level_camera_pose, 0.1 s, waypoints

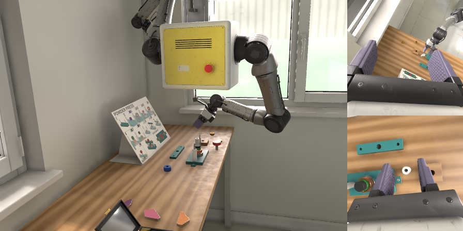R 112 479 1659, -64 75 16, 25 0 97, 44. L -56 5 1904, 82 57 1, 2 0 -100, 94. Base. Camera 620, -1 25 97, 100 4 0
R528620665436575516525500597044 L486501726582557501502500400094 B500500500

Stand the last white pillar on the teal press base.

R526630664436575516525500597044
